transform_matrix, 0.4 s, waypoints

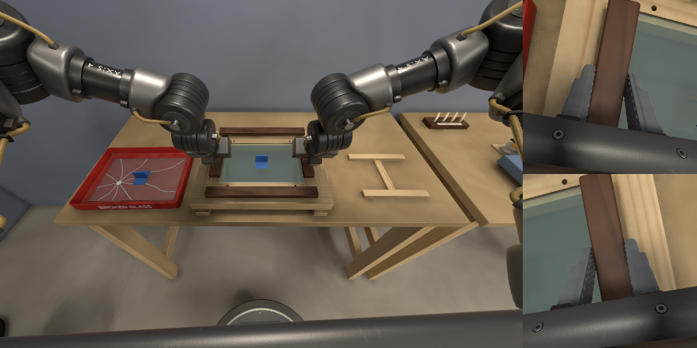R 563 -163 83, 56 -3 -83, -5 -100 0, 31. L 576 115 84, 56 -3 -83, -5 -100 0, 31. Base. Head -2 50. Camera 127 -3 520, 64 -3 -77, -4 -100 0
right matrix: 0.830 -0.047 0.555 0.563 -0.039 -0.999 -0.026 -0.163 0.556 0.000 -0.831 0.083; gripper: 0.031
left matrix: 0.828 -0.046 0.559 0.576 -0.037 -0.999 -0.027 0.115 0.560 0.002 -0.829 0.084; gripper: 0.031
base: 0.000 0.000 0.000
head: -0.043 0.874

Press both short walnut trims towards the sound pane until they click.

right matrix: 0.830 -0.047 0.556 0.562 -0.039 -0.999 -0.025 -0.162 0.556 -0.001 -0.831 0.076; gripper: 0.000
left matrix: 0.827 -0.046 0.561 0.575 -0.036 -0.999 -0.028 0.116 0.562 0.003 -0.827 0.077; gripper: 0.000
head: -0.042 0.874
